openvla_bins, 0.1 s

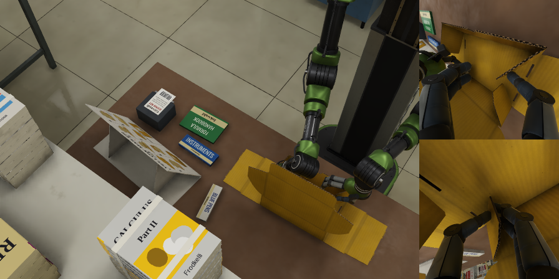R 248 209 1858, -17 74 65, 46 64 -61, 0, tips 0 -3 140, 12 10 148, -12 8 146. L 438 186 1780, -52 18 84, 71 63 31, 63, tips 0 41 146, 12 -39 147, -12 -39 146. Base. Camera 1730, -3 -52 -85

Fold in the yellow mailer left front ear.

128 128 128 128 128 128 0 128 128 128 128 128 128 128 128 128 128 120 136 128 130 132 122 128 128 128 128 128 128 128 128 128 128 128 128
